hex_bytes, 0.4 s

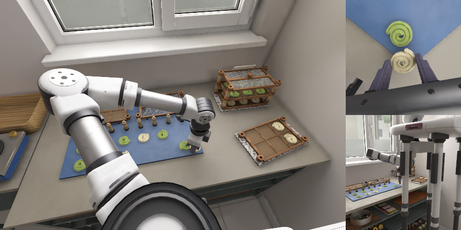R 94 585 317, 0 100 0, 40 0 92, 46. Base. Head -10 50. Camera 1401, 0 77 64, 100 0 0

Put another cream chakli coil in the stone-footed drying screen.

3DBA2C7E080080080098F800800800800800
